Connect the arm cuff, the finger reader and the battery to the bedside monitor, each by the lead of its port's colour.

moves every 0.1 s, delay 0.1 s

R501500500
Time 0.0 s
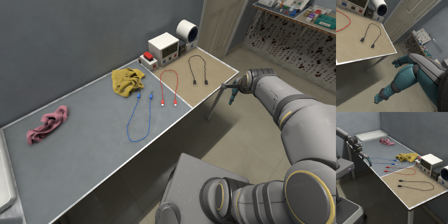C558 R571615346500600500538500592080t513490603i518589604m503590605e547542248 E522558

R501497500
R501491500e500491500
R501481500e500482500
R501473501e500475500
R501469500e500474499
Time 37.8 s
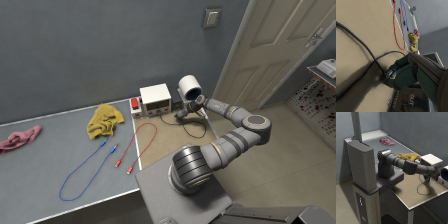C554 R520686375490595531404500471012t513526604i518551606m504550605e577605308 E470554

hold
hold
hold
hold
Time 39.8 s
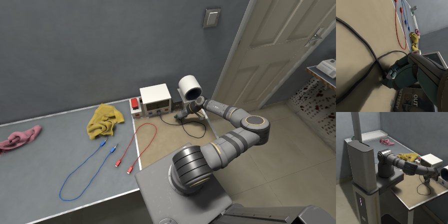C554 R520688376490594532404500471014t513524604i517550605m503551605e577606309 E470554

Ri499488496m500496499
hold
hold
R500498500
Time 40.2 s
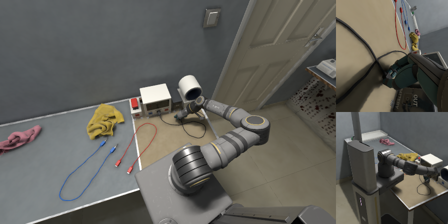C554 R520688375490594531404500471013t513525604i517550605m503551605e577606309 E470554

R500495501
R500489501
R500484501m501495498
R500479502
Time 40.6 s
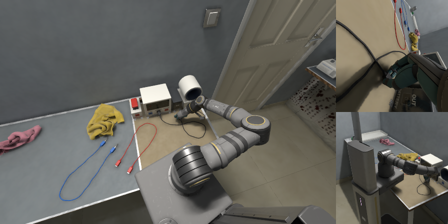C554 R520687375490595531404500471013t513525604i517551606m503551605e577605308 E470554

R500477503t501516495i500489496m500496498
R500480503t501513496i500491497m500497498
R501484502
R501491502
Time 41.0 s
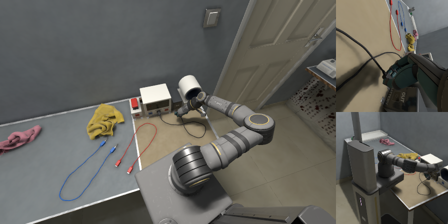C554 R520679376491595531404500471013t513525604i517551606m503551605e577601307 E470554

R500496501
hold
hold
hold
hold
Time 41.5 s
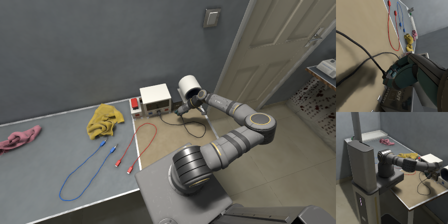C554 R520677376490595531404500471013t513525604i517551606m504551605e577600307 E470554

R499502504
R498504508
R496508515500501500500
R495510519
R495509519
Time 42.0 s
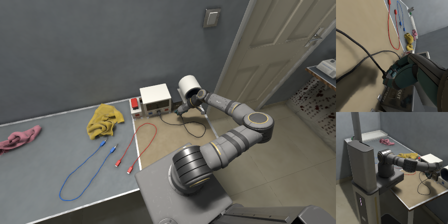C554 R520678379490595531404500471013t513525604i517551606m504551605e576601309 E470554

R495506517500501500500
R496502512
R497501508
R499500504
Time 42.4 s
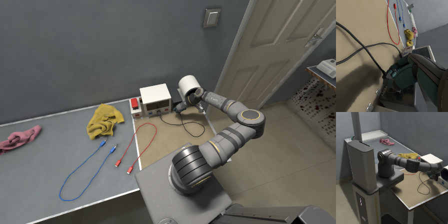C554 R518681385491595531404500472013t513525604i517551606m504551605e573604314 E470554

hold
hold
hold
R499499502
R499499503
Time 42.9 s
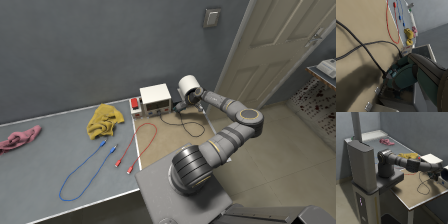C554 R518681386491595531404500472013t513525604i517551606m504551605e573604315 E470554

R499499504
R499499505
R499499505
R500500505
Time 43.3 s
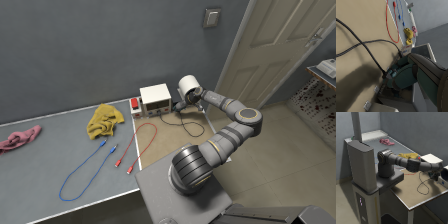C554 R517681387491595531404500472013t513525604i518551606m504551605e572605316 E470554

Rt500515495m500496498
Rt500516494i499489496m500495498
Rt500518494i499488496m500494498
hold
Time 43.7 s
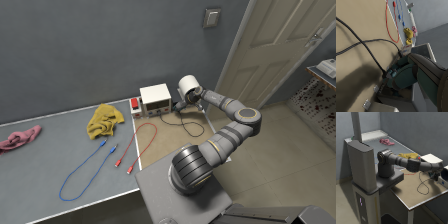C554 R518681388491595531404500472013t514526604i517551606m504552605e572605316 E470554

Rt500517494i500487495
Rt501522491i499483493m500492496
R500500503t503535481i499474487m500487494
Rt506544470i498468481m501483491
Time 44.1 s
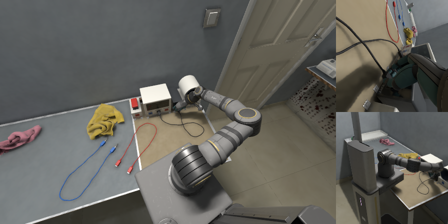C554 R518681388491595531404500472012t514526604i517551606m504552605e572605316 E470554

Ri499467480m501483491
R500500504t506543470i499466480m500482491
R501500504
R501500506
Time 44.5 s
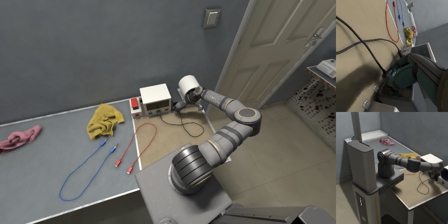C554 R518681388491595531404500472011t514528604i518551606m505552605e572605317 E470554

R502501508
R501501510
R502501512i497466479m498481489
R502501514501501499500
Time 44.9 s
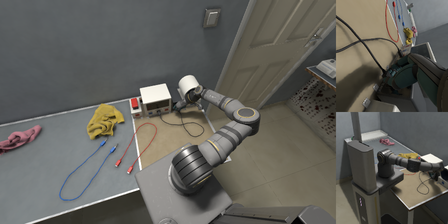C554 R518681389490595531404499471011t515528603i518551606m506552605e572605318 E470554

R502501515m498482491
R502502516
R503501513
hold
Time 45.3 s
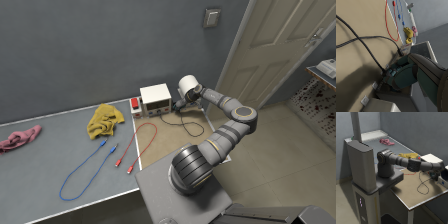C554 R518681391491595530404500471011t516529603i519552606m507553605e570606320 E470554

hold
R502501508t504539473i496466480m497482491
R501500505t502534480i496470484m497484493
R500500502t501528486i497474488m499487494
R499499500t500524489i497477490m502489495
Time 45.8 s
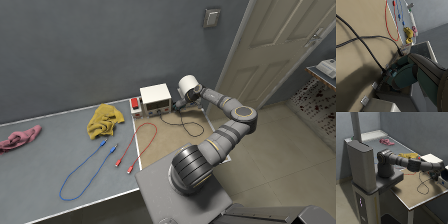C554 R518681391491595530404500471011t516529603i519552606m502553605e570606320 E470554

Rt500522491i498479492m501490496
R500500499t500517494i498485495m500493497
Rt500507498i497495498m500498499
R501500500t500502499i495502500m500501500
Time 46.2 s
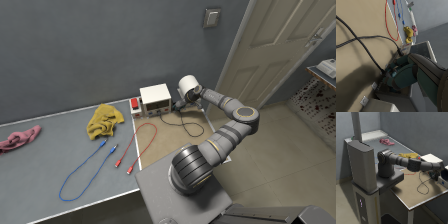C554 R517680390491594532404500472012t516526604i524550606m503552605e571605318 E470554

R500500501t501501499i499503500m500502500
Rt501499499i499503500m500502500
Rm500502500
Rt500495500i499506500m500505500
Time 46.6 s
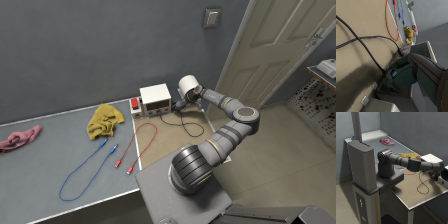C554 R517681390491594532404501472017t516525604i519554606m503555606e571605317 E470554

Rt498492501i499506500m500506500
Rt498494501i499504499m500504500
Rt498497501m500501500
hold
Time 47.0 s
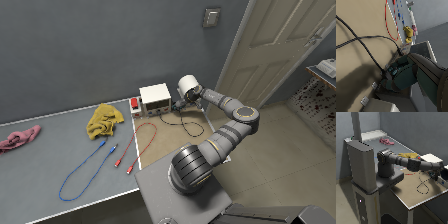C554 R517681390491594532404501472028t514519604i518560606m503561606e571605317 E470554

Rt499500500
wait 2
R500497500
R500493498
R500485495500499500500
R499479491500498500500
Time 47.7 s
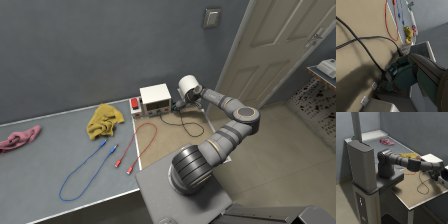C554 R517680389491594532404500472029t513519604i518560605m503560606e571604317 E470554

R493476484500493500500
R485478477500487500500
R474485469500478500500
R466492464500471500500
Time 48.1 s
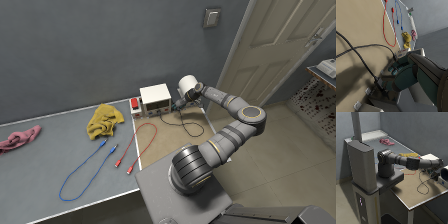C554 R515672384489594531406501465029t513519604i518560605m503560606e573600314 E470554

R459498459499466500500
R456501458499464500500
R454503457499463500500
R454503457499462500500e481506524
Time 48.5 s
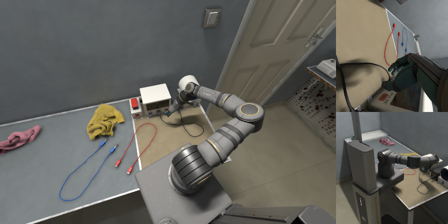C554 R502670371479594525426501433029t513519604i518560605m503560606e570599318 E470554

R454502457499462500500e476506527
R454501457500462500500e473508528
R453501457500463501500e468506529
R453501457500463501500
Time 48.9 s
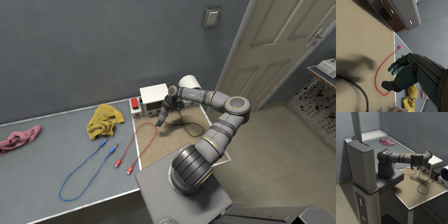C554 R485671355470595512464501407029t513519604i518560605m503560606e562600327 E470554

R453501457499463500500
R453501457499463500500
R453502457500463500500
R453502457500463500500
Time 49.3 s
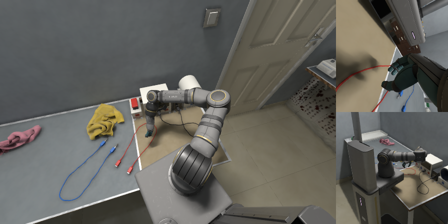C554 R469672339467595497509500400029t513519604i518560605m503560606e547602338 E470554

R453502457500463500500
R452503457500463500500e425513511
R452505457500463500500
R453506457500463500500
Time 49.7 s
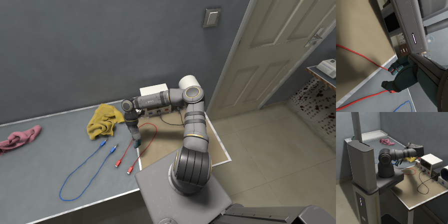C554 R452673324472595483552500415029t513519604i518560605m503560606e523605344 E470554

R457507460500466500500
R462505464500470501500
R472504473500478501500
R481502482500485501500
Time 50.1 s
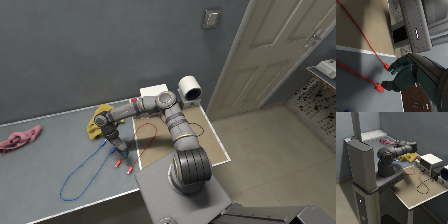C554 R437676309482595473583499444029t513519604i518560605m503560606e497610341 E470554

R490501491
R496500496500497500500
hold
hold
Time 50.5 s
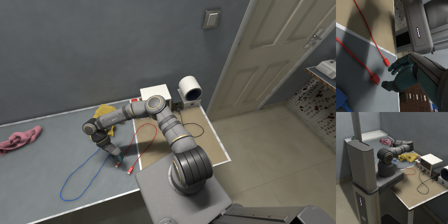C554 R432677304486595471589500455029t513519604i518560605m503560606e488611337 E470554

R501499501
hold
hold
R501499501
R501499502
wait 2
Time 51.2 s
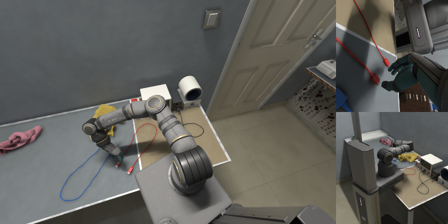C554 R432677304486595471590500455029t513519604i518560605m503560606e488611337 E470554

hold
R500504500500499500500
R500510500500498500500
R500519499500497500500
R499525499500497501500
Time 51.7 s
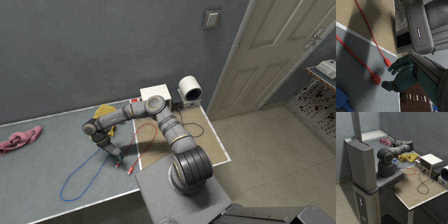C554 R432678305486595471590500456029t513519604i518560605m503560606e488611337 E470554

R500525499500497501500
R500522500t500503500i500497500m500496499
R501515500t500505500i500495500m500494499
R500510500m500494500
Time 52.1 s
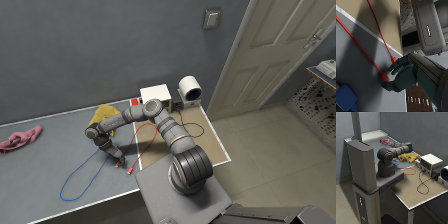C554 R432687304487594470591500459028t513519604i518560605m503559606e486615336 E470554

Rt500504500i500495500m500495500
Rt499504500i500495500m500495500
R501500500i500495500m500495500
Rt500499500i500495500m500495500
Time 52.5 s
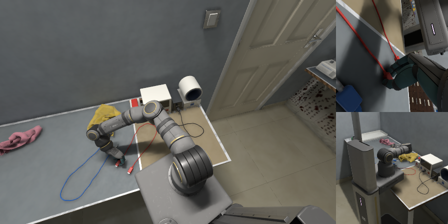C554 R431690304486594470591500459017t513524604i518554605m503553605e485617335 E470554

Rt500504499i500498499m500499499
Rt501512497i500494498m500498498
Rt502519494i500492497m500497498
Rt502519494i500490497m501495498
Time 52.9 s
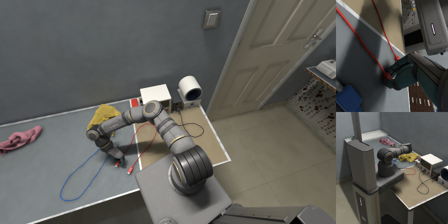C554 R432690304486595470591500459014t513525604i518551605m503551605e485617335 E470554

Ri499489496m501493498
hold
R501497501m500493497
R501492502500501500500
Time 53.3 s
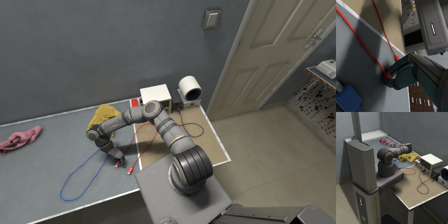C554 R432690304486595470591500459013t513526604i517551605m504551605e485617335 E470554

R502485505500505500500
R504480509500511500500
R507476515500519500500
R509474521500526500500
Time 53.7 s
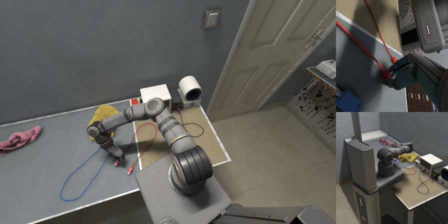C554 R432685306484595472588500452013t513526604i517551605m503551605e488614337 E470554

R511475526500533500500
R513478529499536500500e549490516
R513482530499538500500e552494513
R513486530499538500500
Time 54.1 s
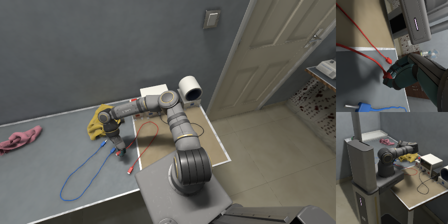C554 R436676315474595480563500422013t513526604i517551605m503551605e502609343 E470554

R513491530500539500500
R513496530500539500500
R513499530500539500500
R512499530499538500500
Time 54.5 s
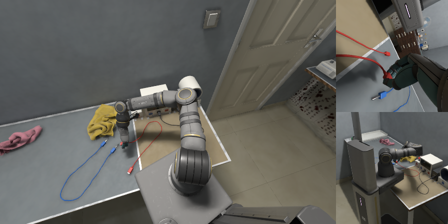C554 R440674326468595494520500402013t513526604i517551605m503551605e519607345 E470554

R512499530499538500500
R512500530500538500500
R511500530500538500500
R511501530500538500500
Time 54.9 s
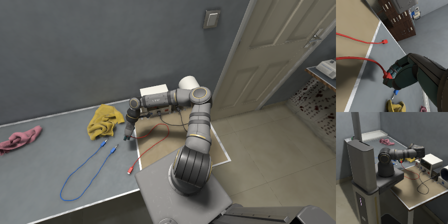C554 R444674337469595509473500404013t513526604i517551605m503551605e534604343 E470554

R511502530500539500500
R511504531500539500500
R511506530500539500500
R510507530500538500500
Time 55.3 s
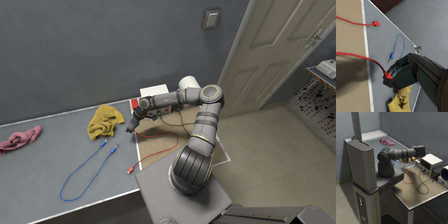C554 R448675348476595522432500427013t513526604i517551605m503551605e543598339 E470554

R509508527500535500500
R508507525500530500500
R506506518500523500500
R504504513501516500500
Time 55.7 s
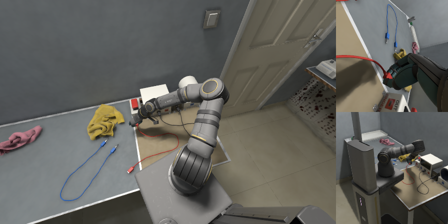C554 R452677358487595529408500460013t513526604i517551605m503551605e541588337 E470554

R502502507
hold
hold
R500499500500500500500
hold
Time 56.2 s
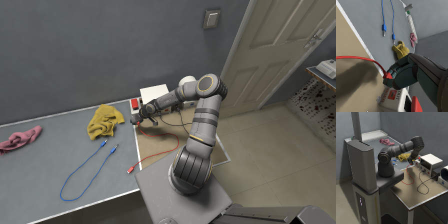C554 R452678360491594531405500470013t513526604i517551605m503551605e537582336 E470554

R500500500
R500502503
R500505507500499500500
R498509513
R497511517499498500500
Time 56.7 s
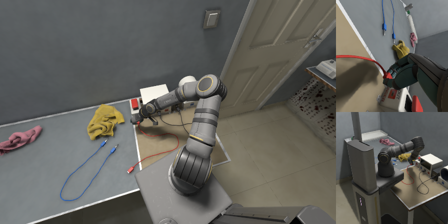C554 R452679362490595531405500470013t513526604i517551605m503551605e538584336 E470554

R497509518
R497506516
R497502512t500517494
R497501508
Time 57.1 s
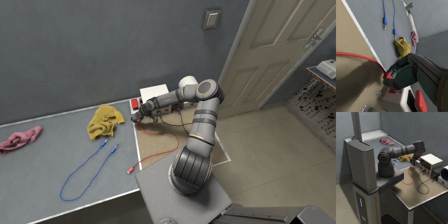C554 R451682368490595530405500468013t513526604i517551605m503551605e539591339 E470554

hold
hold
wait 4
R500500499
hold
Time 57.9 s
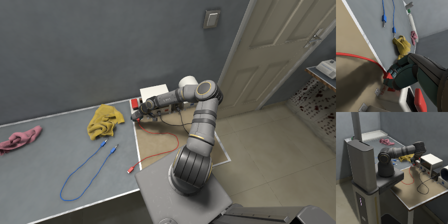C554 R451683369490595530405500468013t512526604i517551605m503551605e538593339 E470554

hold
hold
R500499501
R500499503
R499499505
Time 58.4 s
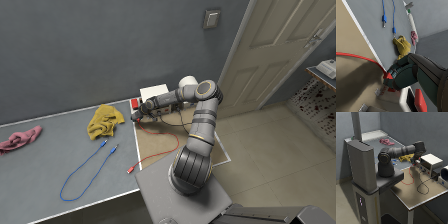C554 R451682369490595530405500468013t512526604i517551605m503551605e538593339 E470554

R499499505
R500499505
R501499505
hold
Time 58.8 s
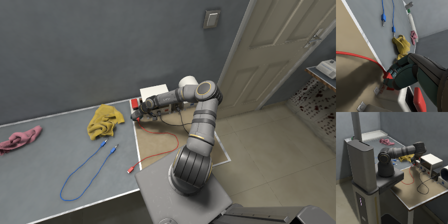C554 R450682370490595530405500468013t513526604i517551605m503551605e538593340 E470554

hold
hold
R500500503t504529487i499482492m500489495
Rt507541474i499472484m501484491
Rt507544470i500469482m501482491
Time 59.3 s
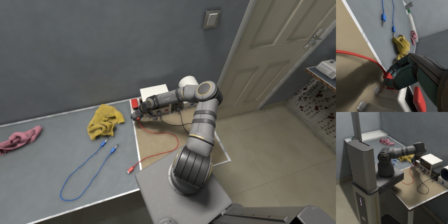C554 R451682371490595530405500468012t513526604i516551605m503551605e538594340 E470554

R501500504i501468481m501482490
R501500504i499469482m498481490
R501500507m501482490
R501500509501500500500m502482491
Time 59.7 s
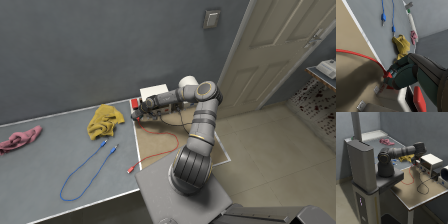C554 R451682371490595530405500468011t514528604i518551605m502551605e538594340 E470554

R501500510
hold
R501501508m499480489
hold
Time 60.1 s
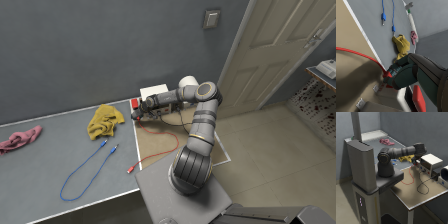C554 R451682372490595530405500467011t515528604i518551605m506552605e539595340 E470554

hold
R501501509
R501501511
R502501513
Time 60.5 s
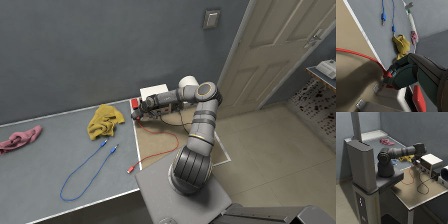C554 R451682372490595530406500467011t515528604i518552605m504552605e539595341 E470554

R502501514t506543470i498468481m501482491
R503501515
R503501513
hold
